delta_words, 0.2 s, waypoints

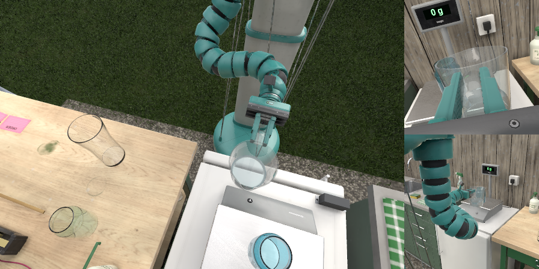R 129 472 261, -35 5 -93, -94 0 35, 22. Camera 743, -4 86 51, 100 5 0

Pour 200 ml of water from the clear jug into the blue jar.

R right 44 up 10 near 25 tipaway 3 ccw 1 tipright 1 close 22
